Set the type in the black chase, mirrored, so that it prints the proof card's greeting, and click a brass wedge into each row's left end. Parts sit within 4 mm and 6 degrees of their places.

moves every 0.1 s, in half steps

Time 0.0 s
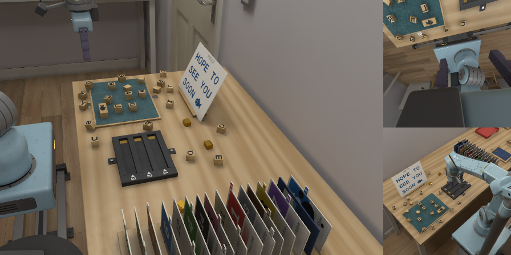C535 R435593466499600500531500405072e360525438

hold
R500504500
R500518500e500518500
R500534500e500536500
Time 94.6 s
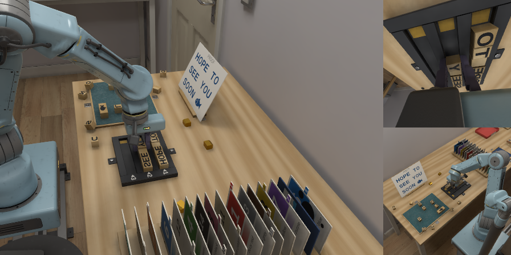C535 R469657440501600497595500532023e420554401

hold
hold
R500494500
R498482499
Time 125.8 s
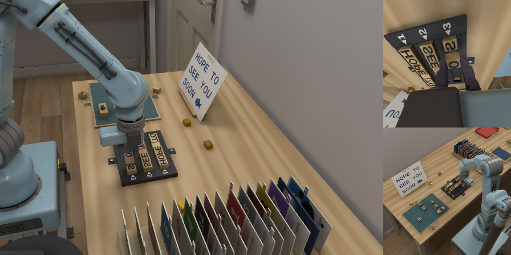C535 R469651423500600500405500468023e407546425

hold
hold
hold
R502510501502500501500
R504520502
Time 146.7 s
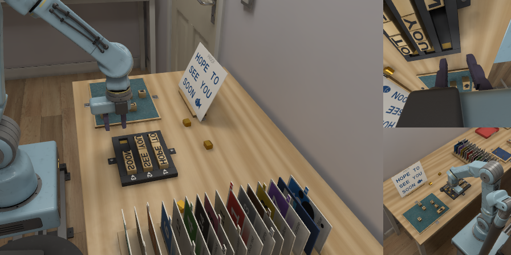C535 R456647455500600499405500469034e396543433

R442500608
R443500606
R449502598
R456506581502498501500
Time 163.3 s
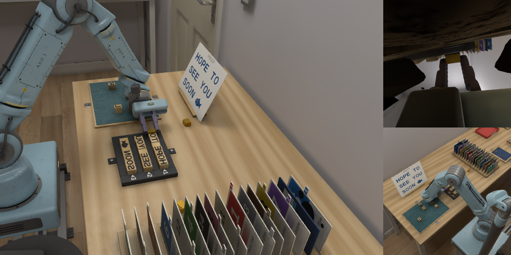C535 R475654455529543414595501532023e427563467

R499514502
R500512500
R500516500
hold
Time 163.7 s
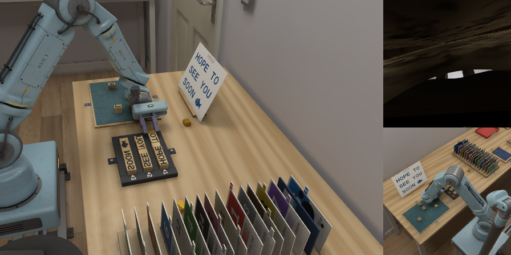C535 R475655456530541414595499532024e429564468

hold
R501506498
R501500498
R498498499
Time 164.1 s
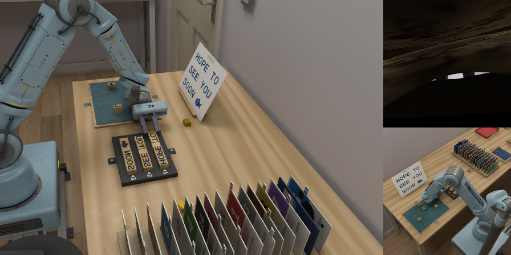C535 R475655456529542414595500533023e428564468

hold
hold
R500500500500500500500
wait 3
R500500500500500500510
R500500500500500500507
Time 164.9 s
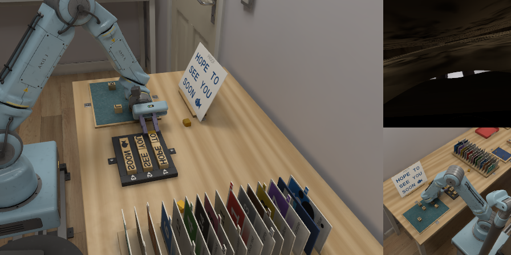C535 R475655456529542414595500533023e428564468

hold
hold
R500494500
R498480499
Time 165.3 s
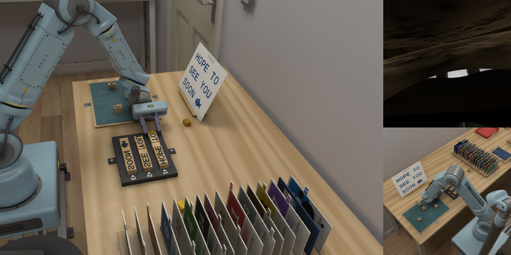C535 R475655456529542414595500533030e428564467

R503468503508510502504
R518462519526534505500
R535468534542558508500
R546482543555572505500
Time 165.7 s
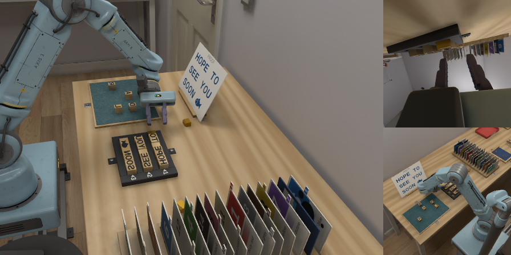C535 R479648460508558419600499509034e428562462

R551494547561578497500
R550498549561578486500
R550500549556578477500
R552500550554582469500
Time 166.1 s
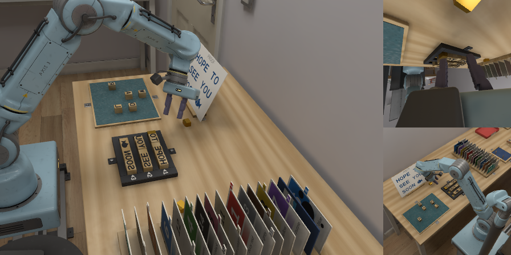C535 R490647470478588458587499452034e438565454

R550506549548580463500
R545516545539574458500
R542528539531566461500
R528534526519544473500
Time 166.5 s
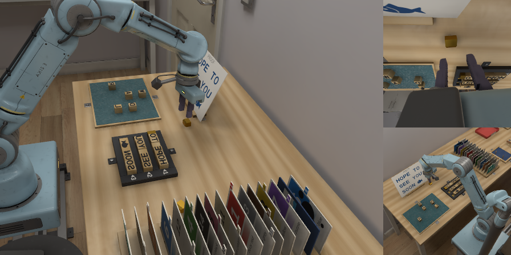C535 R501650480494600496548500412034e437563449

R510532511508520486500
R503522503502508495500
hold
hold
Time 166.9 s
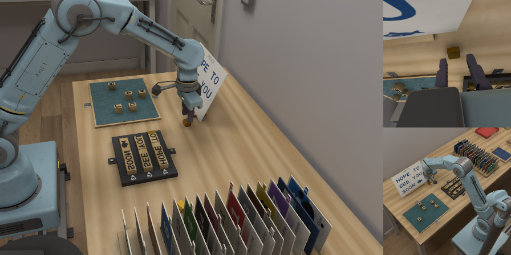C535 R502654481500600500540500408034e437563450

hold
hold
R500512500498498499500
R500524500
R500528500500498500500
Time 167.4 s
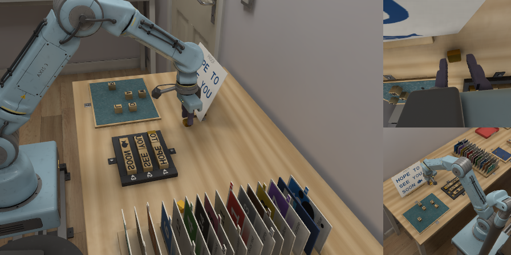C535 R502658481500600499540500409034e438564450

R500522500
R500516500
R500508500
R500502500
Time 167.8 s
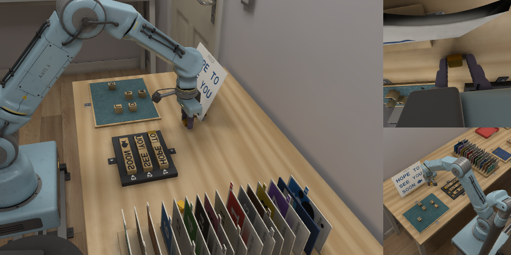C535 R502661481500600500541500409034e440565451

hold
hold
R500500500500500500481
hold
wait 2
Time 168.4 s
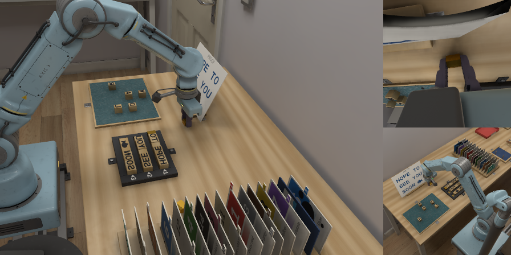C535 R502661481500600500541500409024e440565451

hold
hold
R500492500
R500478500
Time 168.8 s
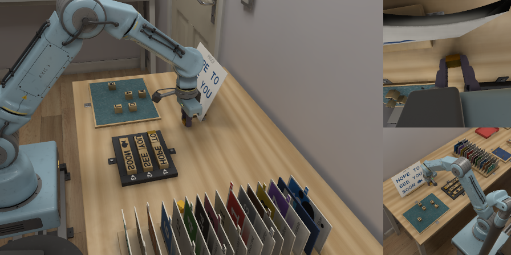C535 R502660481500600500541500409023e439565451

R495460498500510500490
R484446493500528500500
R472450489500552500500
R462472483500572500500
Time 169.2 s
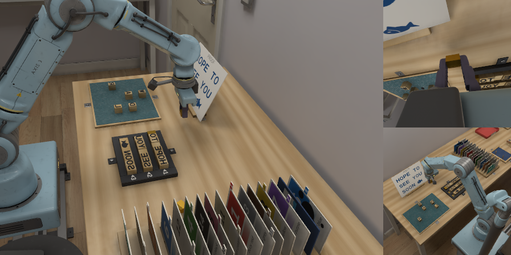C535 R500651480500600500527500404023e432560450

R458502481501580503500
R462524483501576503500
R473534488500558500500
R485532493500528500500
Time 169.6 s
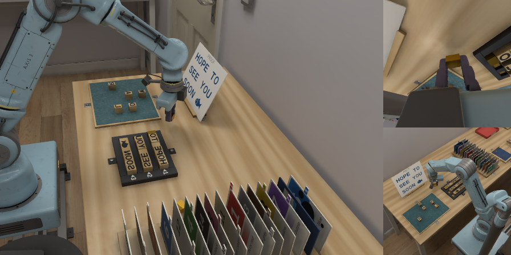C535 R492652477500600500471500404023e427557451

R495524498500510500500
hold
R500502500
hold
hold
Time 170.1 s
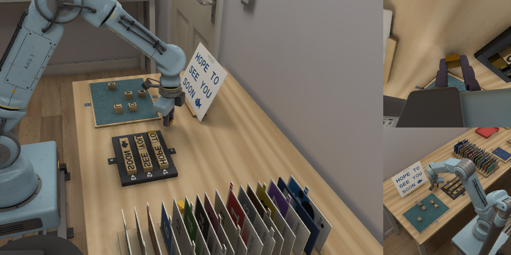C535 R490657476500600500463500407023e427557452

hold
R500502500
R500506500
R500508500
R499510502
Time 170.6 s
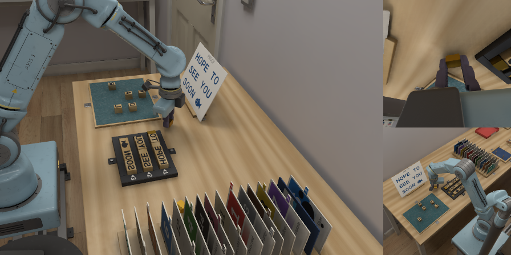C535 R490658476500600500463500407023e428558452

R499510502
R500508500
R500506500
R500504500
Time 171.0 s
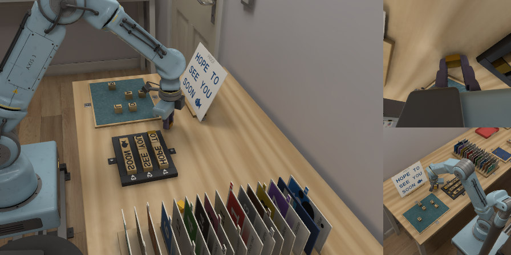C535 R490660476500600500463500407023e429558453

R500504500499500502500
R500506500
R502506501
R500500500
hold
